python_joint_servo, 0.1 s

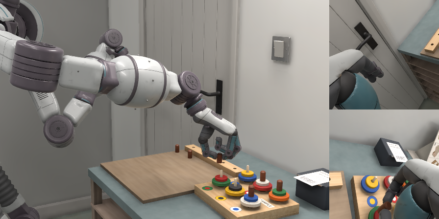R joints 100 56 -93 91 -129 58 -116, 828 -380 108, -1 -1 -100, 96 -27 -1, 3, tips 24 41 133, 27 73 135, 9 56 78. L joints 43 -24 17 138 -19 -115 -32, 561 217 207, 0 0 -100, -100 0 0, 119, tips 21 13 152, 30 -130 154, 6 -130 154. Torso joints 495. Base. Camera 634 -1710 571, 2 97 -22, 100 -2 0
right.servo_j([1.750, 0.985, -1.627, 1.592, -2.260, 1.016, -2.030])
right.gripper.move(0.003)
right.move_thumb(0.024, 0.041, 0.133)
right.move_index(0.027, 0.073, 0.135)
right.move_middle(0.009, 0.056, 0.078)
left.servo_j([0.755, -0.411, 0.295, 2.416, -0.333, -2.008, -0.553])
left.gripper.move(0.119)
left.move_thumb(0.021, 0.013, 0.152)
left.move_index(0.030, -0.130, 0.154)
left.move_middle(0.006, -0.130, 0.154)
torso.move(0.495)
base.move(0.000, 0.000, 0.000)

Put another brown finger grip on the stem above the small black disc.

right.servo_j([1.774, 1.006, -1.633, 1.514, -2.207, 0.963, -2.115])
right.gripper.move(0.000)
right.move_thumb(0.025, 0.047, 0.131)
right.move_index(0.027, 0.068, 0.133)
left.servo_j([0.761, -0.409, 0.293, 2.418, -0.336, -2.013, -0.553])
torso.move(0.494)
